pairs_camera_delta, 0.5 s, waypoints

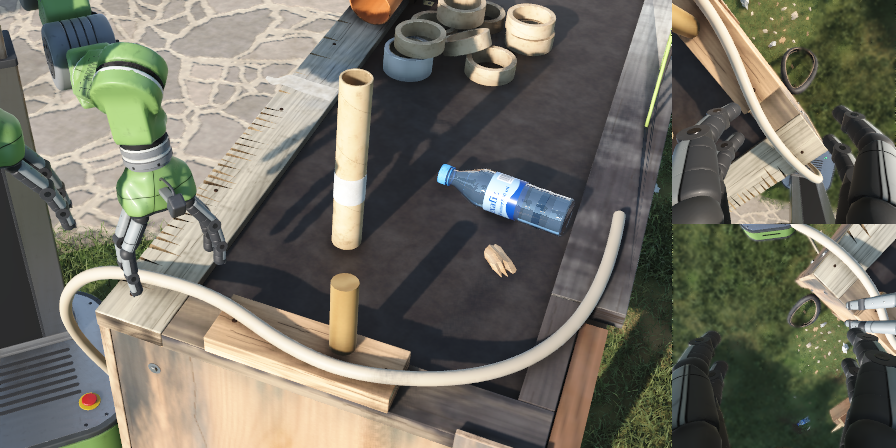R -381 -2 1047, -3 75 66, 95 -19 26, 126, tips 18 -74 147, 18 74 147, -18 74 147, -18 -74 147. L -209 48 1197, 11 84 54, -88 34 -34, 97, tips 18 59 150, 18 -54 151, -18 -54 151, -18 54 151. Camera 980, 4 -75 -66

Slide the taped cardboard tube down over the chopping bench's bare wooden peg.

R: position x=-14 y=+8 z=-11 rotation rx=+0.0 ry=+1.1 rz=+1.0 | L: position x=+41 y=-39 z=+57 rotation rx=-12.9 ry=+2.7 rz=-16.8 grip=+5 thumb thumb_x=+0 thumb_y=-2 thumb_z=-3 index index_x=+0 index_y=-6 index_z=-4 middle middle_x=+0 middle_y=-6 middle_z=-4 ring ring_x=+0 ring_y=+6 ring_z=-4
